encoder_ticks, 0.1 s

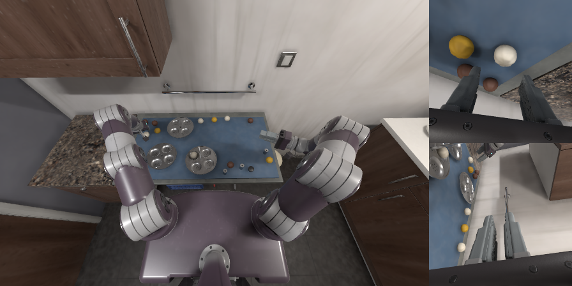R joints 42 32 52 73 -109 -93 110, 432 -238 1152, 39 92 -7, 2 7 100, 16. L joints 29 72 -4 76 13 7 -15, 595 476 973, 44 21 -87, -45 89 -1, 56. Torso joints 870. Base. Head 0 57. Camera 13 1 1732, 54 0 -84, 0 -100 0
2526,2418,2643,2882,807,989,3299,16,2376,2866,2007,2915,2199,2122,1878,56,870,0,0,2048,2049,2701

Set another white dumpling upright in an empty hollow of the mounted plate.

2526,2418,2643,2881,806,989,3299,16,2376,2877,1998,2912,2131,2109,1956,56,870,0,0,2048,2051,2701
